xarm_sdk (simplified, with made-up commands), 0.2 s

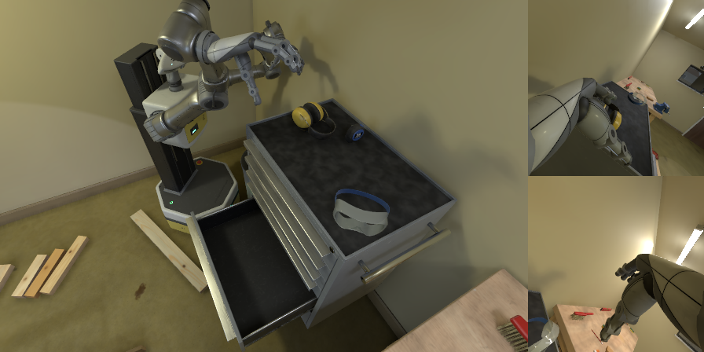R 682 -455 1374, 73 -15 -66, 68 6 73, 104, tips 9 -10 133, 25 112 135, 7 113 135, -11 113 131. L 563 84 1141, 1 -92 -40, -99 4 -10, 104, tips 9 10 133, 25 -112 135, 7 -113 135, -11 -113 131. Camera 825 -960 1660, -21 63 -75, 95 32 0
right.set_servo_cartesian([682.4, -455.4, 1374.0, 132.0, 8.6, 86.0])
right.set_gripper_position(850)
right.move_thumb(8.8, -10.0, 133.1)
right.move_index(24.9, 112.4, 134.9)
right.move_middle(6.5, 112.8, 135.3)
right.move_ring(-11.4, 113.2, 131.3)
left.set_servo_cartesian([562.6, 84.2, 1141.5, -165.7, -65.4, -105.4])
left.set_gripper_position(850)
left.move_thumb(8.8, 9.9, 133.1)
left.move_index(24.9, -112.5, 134.8)
left.move_middle(6.5, -112.5, 135.3)
left.move_ring(-11.4, -113.2, 131.3)

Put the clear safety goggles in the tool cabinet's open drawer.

right.set_servo_cartesian([726.5, -407.0, 1373.0, 134.2, 4.0, 89.8])
right.move_thumb(8.8, -9.9, 133.1)
right.move_index(24.9, 112.2, 134.9)
right.move_middle(6.5, 112.7, 135.4)
right.move_ring(-11.4, 113.1, 131.4)
left.set_servo_cartesian([562.2, 84.8, 1141.8, -165.5, -65.4, -105.6])
